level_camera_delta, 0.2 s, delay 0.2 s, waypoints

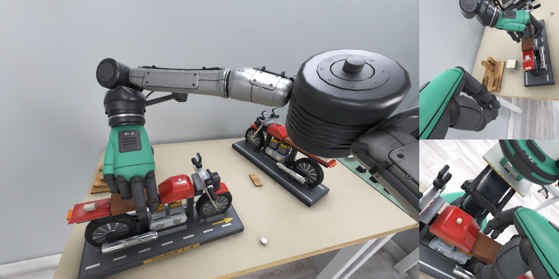R -103 289 242, -1 100 0, 34 0 -94, 48, tips 15 15 124, 24 78 125, 7 78 125, -10 41 61, -21 39 56. L -375 142 167, 1 100 0, -65 0 -76, 0, tips 15 -42 124, 24 -50 126, 6 -49 124, -10 -42 60, -21 -40 54. Base. Camera 431, 4 53 84, 100 -7 0

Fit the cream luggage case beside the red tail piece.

R495456508500510500514t500493500i500507500m500507500r500498503l500500503 L500501500500500500500t500497499i499502499m500501500r500500500l500500500 B500500500
